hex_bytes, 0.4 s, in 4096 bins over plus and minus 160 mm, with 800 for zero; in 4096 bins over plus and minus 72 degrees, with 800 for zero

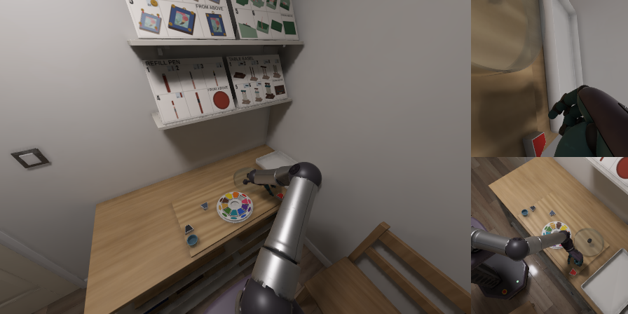R 242 761 687, 51 84 -20, 36 0 93, 38, tips 15 11 124, 15 83 125, 6 43 74, -10 40 66, -22 39 60. Base. Camera 831, 0 59 81, 100 0 0

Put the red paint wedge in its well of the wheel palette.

7538D88B99077B995D9B1800800800800800800800800800800800800800800800800800800
